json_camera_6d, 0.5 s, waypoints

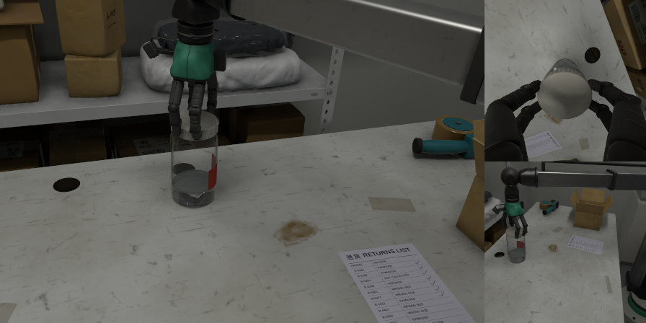R -87 -73 838, -7 85 52, 20 -50 84, 68, tips 19 -43 146, 18 41 145, -18 42 145, -18 -44 145. Camera 1299, 6 -85 -52
{"arm": {"position": [-0.087, -0.073, 0.838], "rotation": [-0.978, -0.160, 0.135, 0.199, -0.500, 0.843], "gripper": 0.068, "thumb": [0.019, -0.043, 0.146], "index": [0.018, 0.041, 0.145], "middle": [-0.018, 0.042, 0.145], "ring": [-0.018, -0.044, 0.145]}}

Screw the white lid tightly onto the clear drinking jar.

{"arm": {"position": [-0.087, -0.072, 0.837], "rotation": [-0.800, -0.361, 0.479, 0.596, -0.386, 0.705], "gripper": 0.053, "thumb": [0.018, -0.014, 0.140], "index": [0.018, -0.001, 0.133], "middle": [-0.016, 0.000, 0.134], "ring": [-0.018, -0.001, 0.134]}}
